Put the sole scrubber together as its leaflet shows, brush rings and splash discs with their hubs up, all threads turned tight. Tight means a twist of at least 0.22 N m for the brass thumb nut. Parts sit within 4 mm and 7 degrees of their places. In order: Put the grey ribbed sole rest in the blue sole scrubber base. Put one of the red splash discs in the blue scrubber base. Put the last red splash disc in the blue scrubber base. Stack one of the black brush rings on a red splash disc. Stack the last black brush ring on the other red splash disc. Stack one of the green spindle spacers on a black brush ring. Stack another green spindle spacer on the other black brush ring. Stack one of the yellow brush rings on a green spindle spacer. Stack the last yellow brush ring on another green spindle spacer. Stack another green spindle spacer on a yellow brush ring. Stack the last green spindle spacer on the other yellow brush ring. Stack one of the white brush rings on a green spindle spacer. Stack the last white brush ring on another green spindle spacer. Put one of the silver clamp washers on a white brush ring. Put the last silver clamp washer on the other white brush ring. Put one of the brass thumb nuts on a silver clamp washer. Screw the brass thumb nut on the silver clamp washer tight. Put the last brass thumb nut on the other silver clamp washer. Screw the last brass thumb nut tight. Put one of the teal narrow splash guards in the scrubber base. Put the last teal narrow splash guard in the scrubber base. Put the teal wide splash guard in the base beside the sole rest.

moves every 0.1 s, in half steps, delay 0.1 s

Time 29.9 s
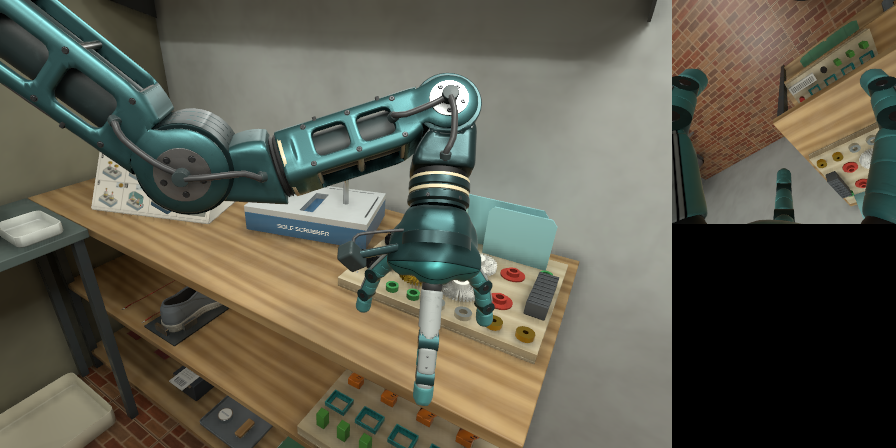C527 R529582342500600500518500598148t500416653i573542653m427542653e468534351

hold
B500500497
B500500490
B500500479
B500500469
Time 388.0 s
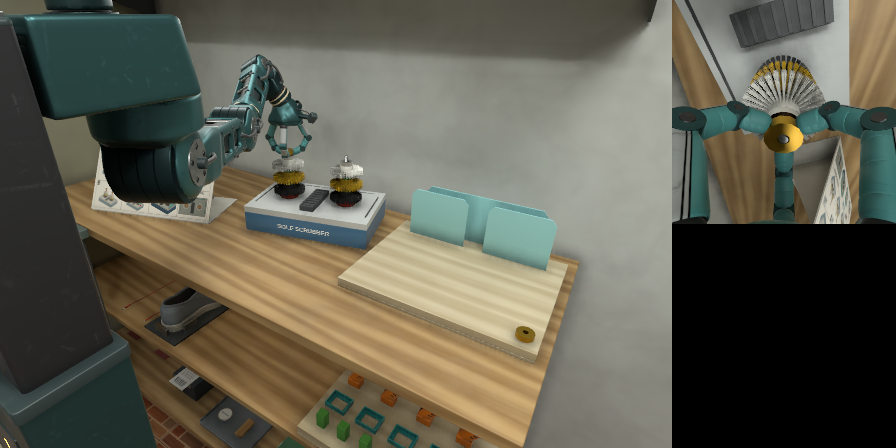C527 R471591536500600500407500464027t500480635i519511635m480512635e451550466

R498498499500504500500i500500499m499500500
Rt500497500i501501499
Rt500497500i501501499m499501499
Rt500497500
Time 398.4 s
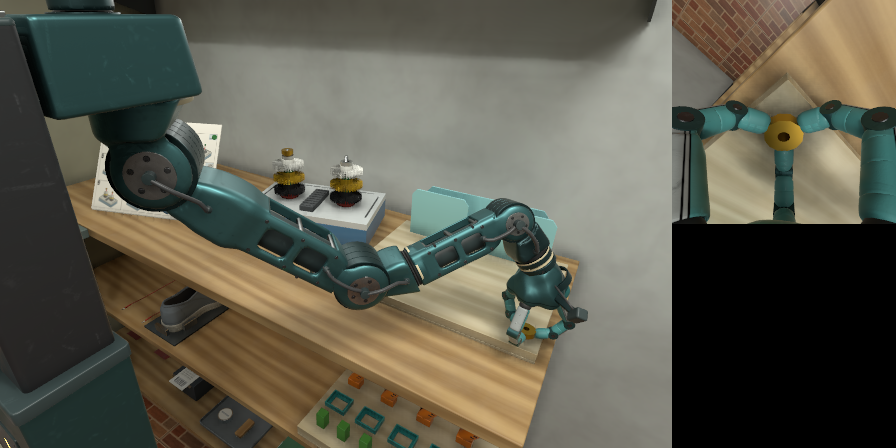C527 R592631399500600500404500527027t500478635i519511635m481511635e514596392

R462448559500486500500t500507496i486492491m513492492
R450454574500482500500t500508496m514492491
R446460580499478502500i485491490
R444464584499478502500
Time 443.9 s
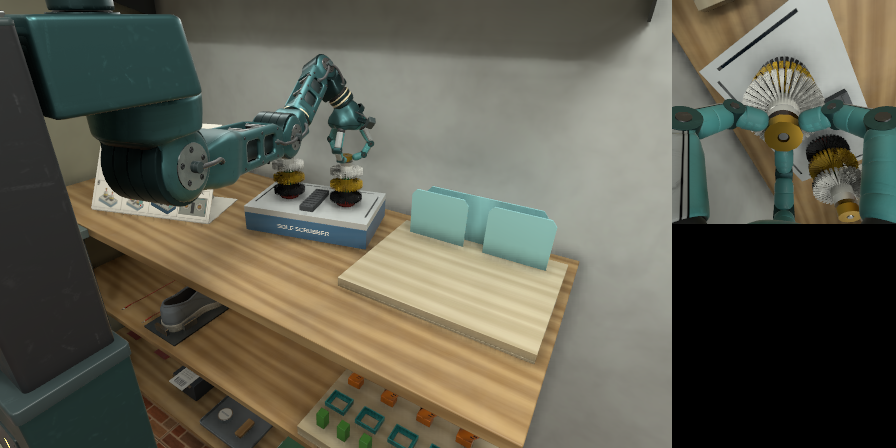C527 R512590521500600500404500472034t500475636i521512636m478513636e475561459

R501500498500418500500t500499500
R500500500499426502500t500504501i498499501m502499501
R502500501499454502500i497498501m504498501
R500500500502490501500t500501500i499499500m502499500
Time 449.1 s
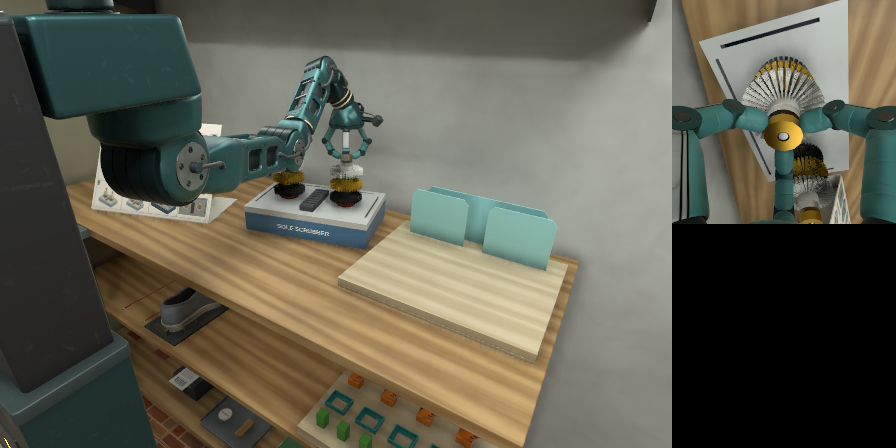C527 R512590521500600500419500441033t500475635i521512634m478513635e478566457

R502500501500460500500m503498501
Ri498499502
Rt500502498i497498498m503498498
R499502497502500501500t500507495i491495493m509495493
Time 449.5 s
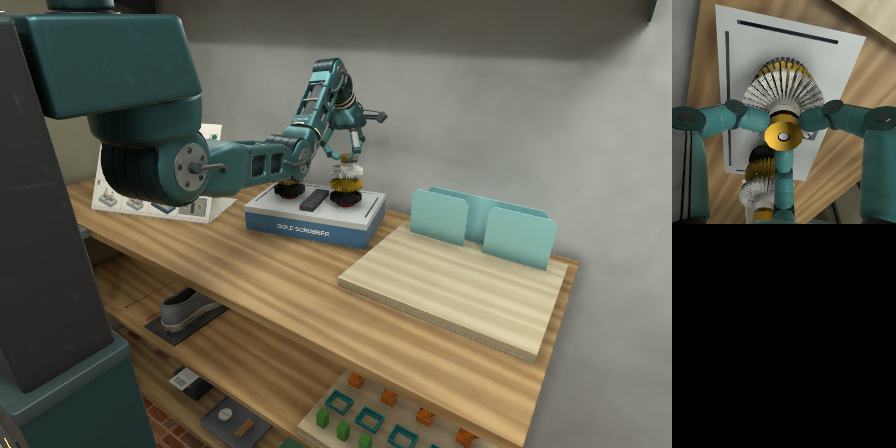C527 R512590521500600499437500422031t500477637i520512636m479512636e479567456

Rt500510494i487493491m512493491
Rt500508495i489494493m511494493
Rt500506497i492495496m508495496
Rt500504498i495497498m505497498
R500500500500514500500t500505498i494496497m506497497
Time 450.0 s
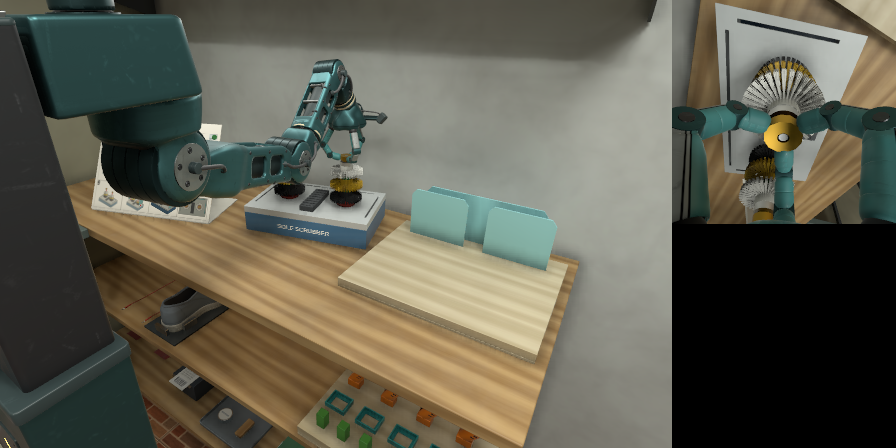C527 R512590521500600500437500422028t500478635i519511634m480511635e479568456

R500500500500546500500i493496496m507496496
R500500500498572499500i494496497m506497497
R500500500498580499500t500504498i495497497m505497497
R500500500500580500500i494496496m506497497
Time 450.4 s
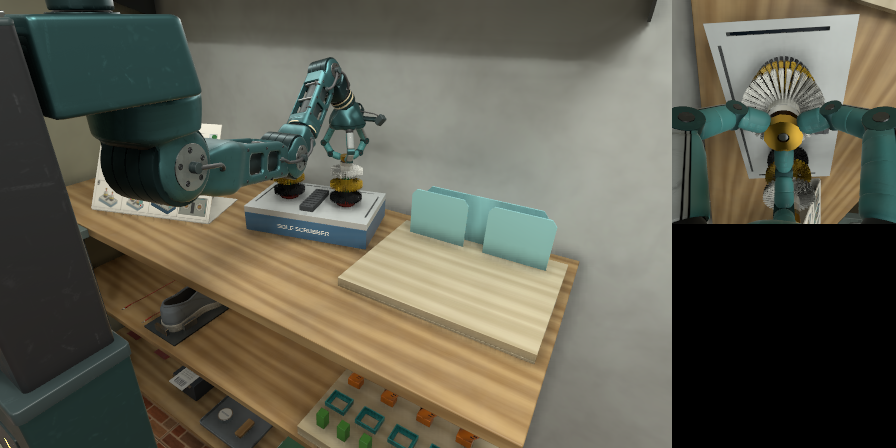C527 R512590521500600499412500452028t500478635i519511635m480511635e476562459

R500500500500578500500t500505498i493496496m507496497
R500500500501570498500t500504498i495497497m505497498
R500500500501542498500t500501499i498499499m501499499
R500500500500510500500t500499500i501500500m499500500
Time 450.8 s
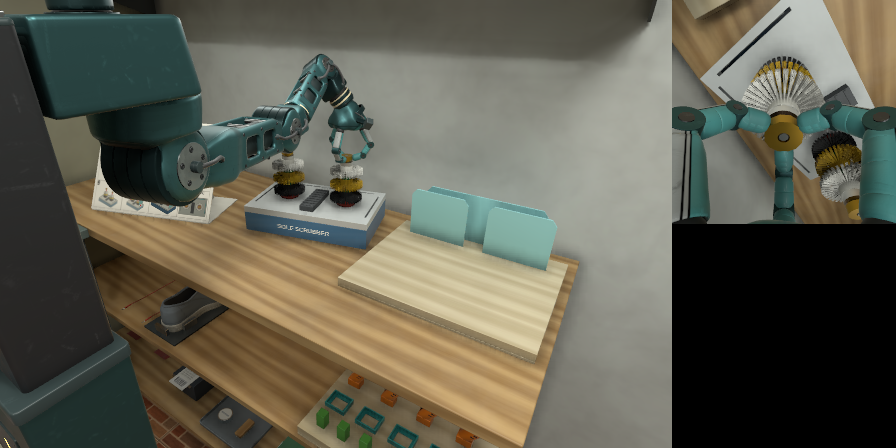C527 R512590521500600500400500504028t500478635i519511635m480512635e474549461

R500500500500472500500t500498500i501501500m499501500
R500500500500442500500t500498500i502501500m498501500
R500500500500428500500t500498500
R501500498500422500500
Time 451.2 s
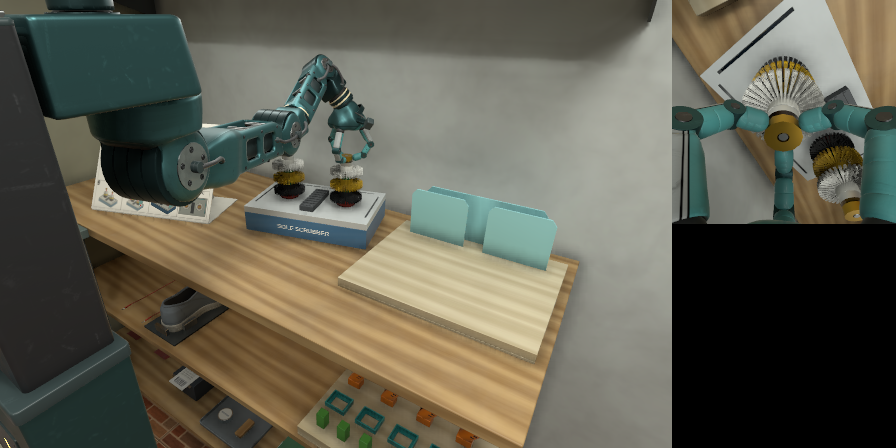C527 R512590521500600500403500477033t500475636i521512635m478513635e475560459

R501500498499418502500t500498500i501501500
R503500499499418502500t500501501i501500502m500500501
R502500501500442500500t500504501i497498501m503498501
R502500501502474501500i497498501
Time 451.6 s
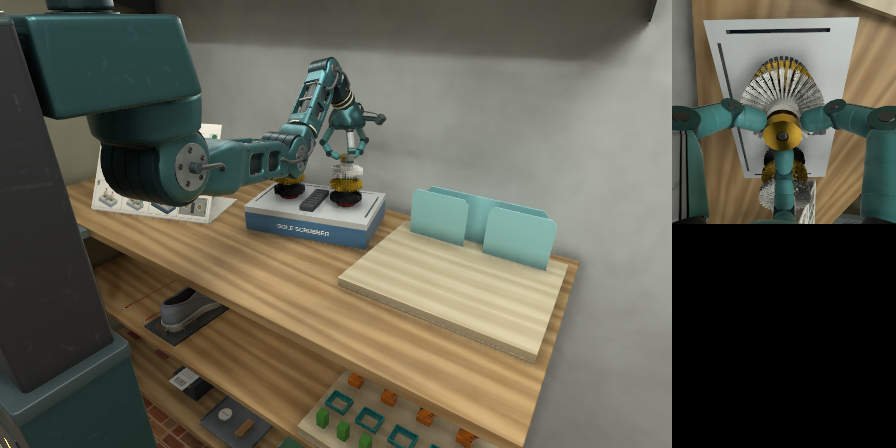C527 R512590521500600499432500427035t500474636i522513636m477513636e479567456

R498502499502518501500t500501499i498499499m502499499
R499502497500558500500t500503497i495497496m506497496
R500500500500578500500t500505496i494497495m507496494
R500498500500582500500m507496496
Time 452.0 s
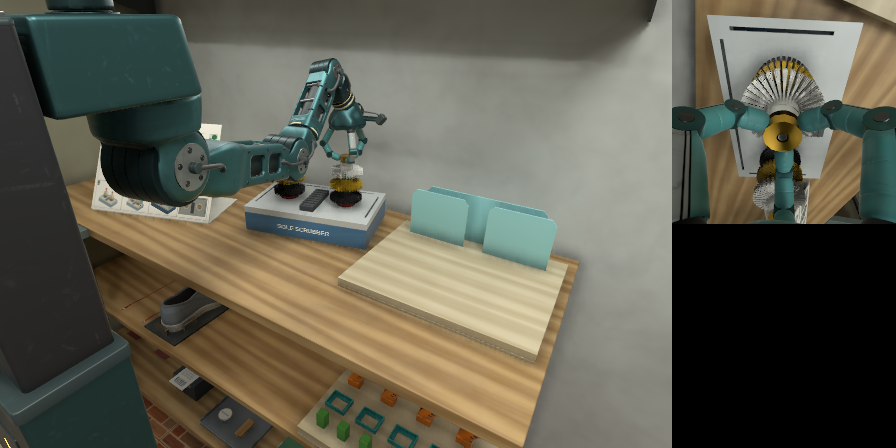C527 R512591521500600500418500443030t500476636i519511635m479512635e476565458

R500498500500580500500i494496496m507496496
R500496500498578499500t500506497i493496496m508495496
R501496498499560497500t500503499i496498498m504498498
R503496499501530498500t500499500i499500500m499500500
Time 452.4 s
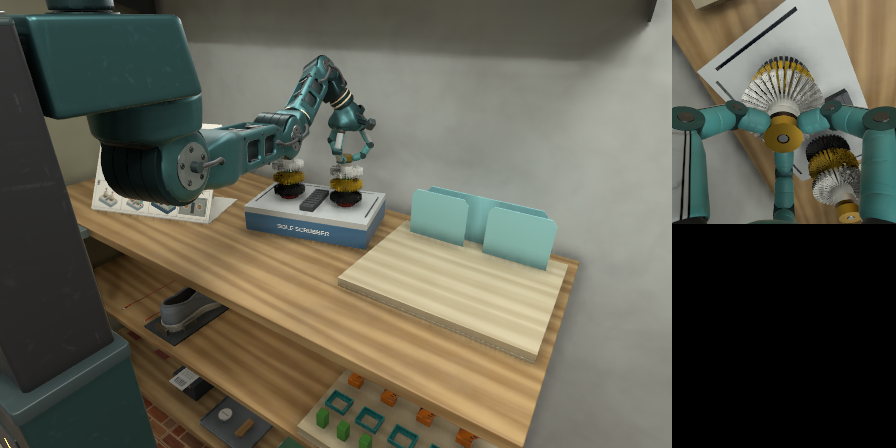C527 R512591521500600499400500499028t500478635i519511635m480512635e474550461

R502496501500494500500i501500500
R502498501500458500500t500498500i501501500m499501500
R500500500500436500500i501501499m499501499
R499502497500426500500t500498500
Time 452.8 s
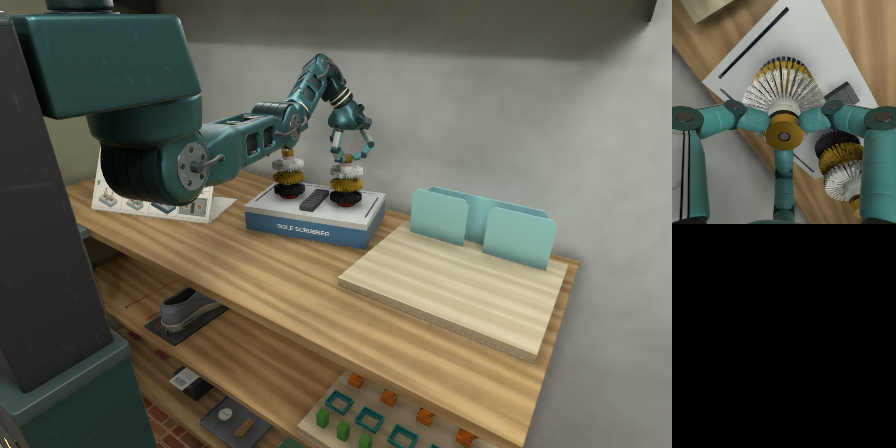C527 R512590521500600500401500485032t500476635i521512635m478513636e475558460

R500502500499420502500
R501502498499418502500
R501500498502424501500t500503501i499499502m501499502
R500500500502454501500t500504501i498499502m502499502
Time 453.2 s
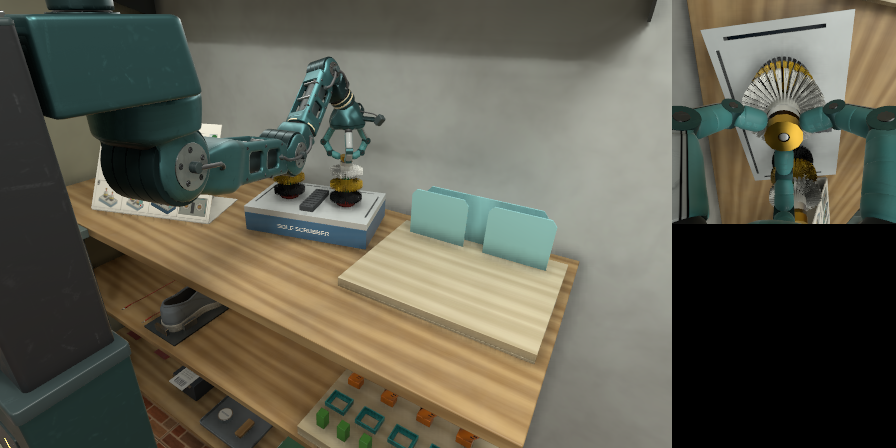C527 R512590521500600499427500432034t500474635i521512635m478513635e478567456

R500500500500492500500m503499502
R500500500500534500500t500501499i498499499m502499499
R498500499500568500500t500505497i493496495m508495495
R500500500500582500500t500509494i488493491m513493491
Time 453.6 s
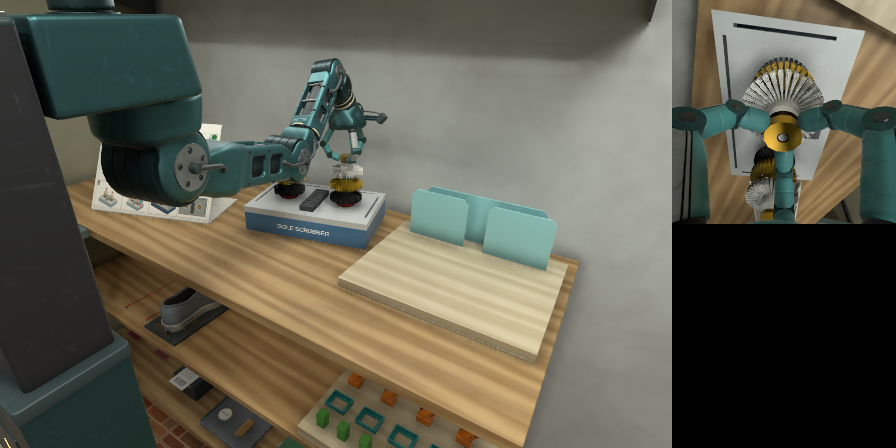C527 R512590521500600500423500436030t500477636i519511636m479512637e477566457

R500500500500582500500t500508495i490494494m511494493
R500498500500578500500t500507496i492496495m509495494
R500496500500572500500t500505498i495497497m507496496
R502496501499548497500t500502499i498499499m503498499
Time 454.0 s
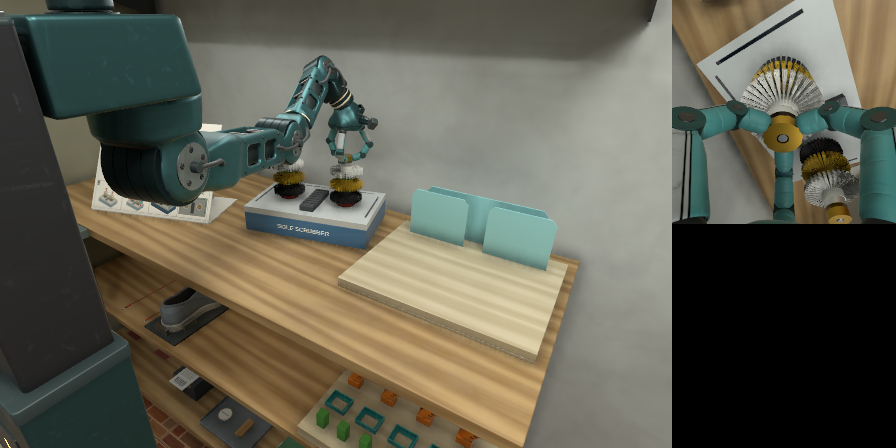C527 R512591521499600500400499491027t500478635i518510635m480512635e474553461

Rt500499500i500500499m500500501
R500498500500480500500i501500500m499500500
R500500500502448501500t500498499i501501499m499501499
R501500498500430500500t500498500m498501499
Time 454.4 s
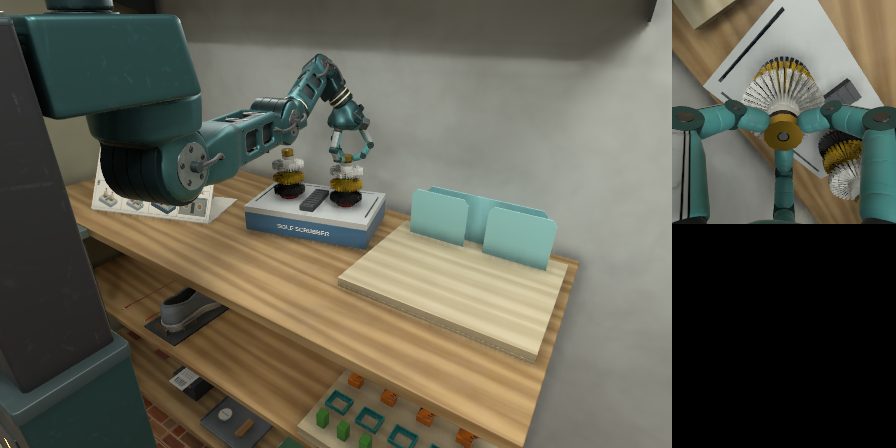C527 R512590521500600500400500494031t500476636i520511635m479512636e474556460

R500500500499422502500i501501499
R500500500499418502500t500499500
R501502498500418500500
R503502499500436500500t500504501i498499502m503498501
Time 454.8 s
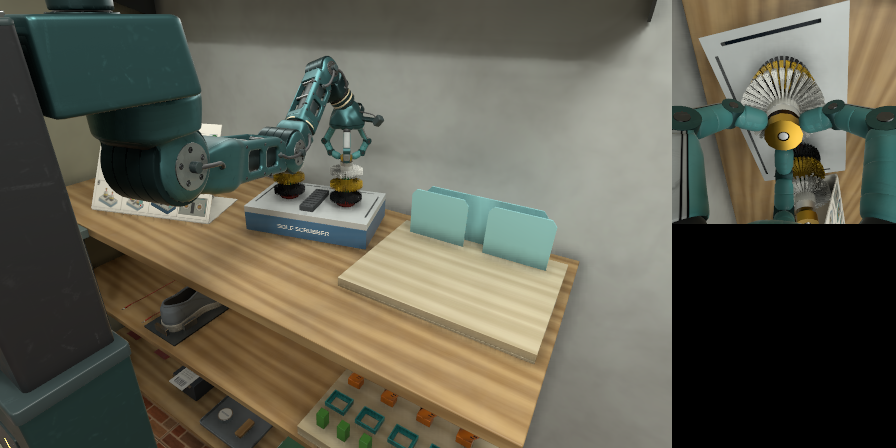C527 R512590521500600499421500439034t500474636i521512634m477513636e478567457

R502500501500468500500t500504501
R500500500500508500500m504498501
R498500499502550501500t500501499i498499499m503498498
R498502499500576500500t500506496i492496495m509495494
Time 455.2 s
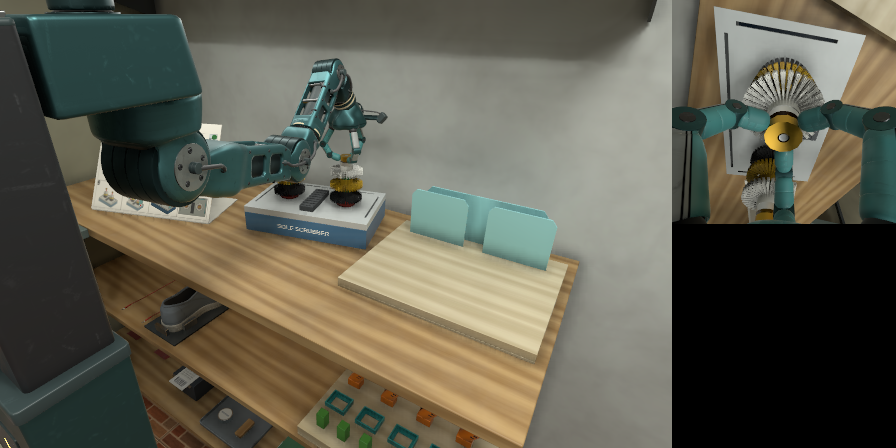C527 R512590521500600500429500430030t500477637i520511637m479512637e478567457

R500500500500582500500t500509494i489494492m512493491
R500498500500580500500t500508495i491495494m510494493
R500498500500578500500t500506497i493496496m508495495
R502496501501564498500t500503498i496498497m505497497
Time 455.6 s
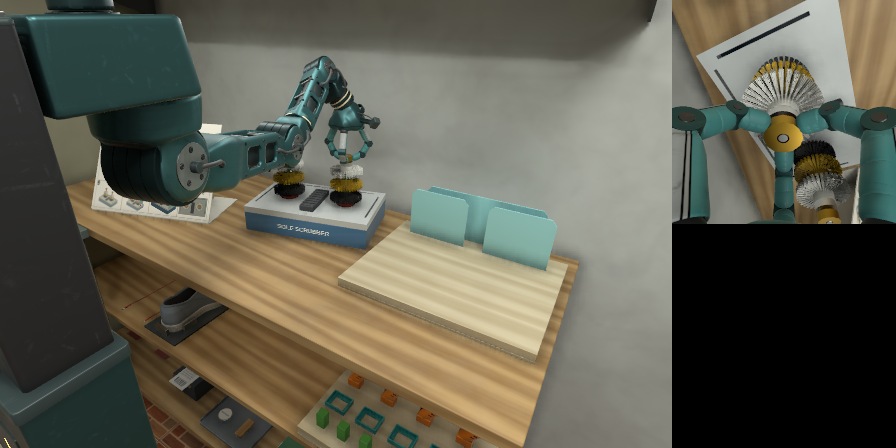C527 R512591521499600500401499483027t500478635i518510635m480511635e474555460

R502496501501536498500t500501500i499500500m501499500
R502496501500502500500t500499500i501500500m499500500
R502498501500466500500t500498500i501501500m499501500
R501500498500440500500i501501499m498501499
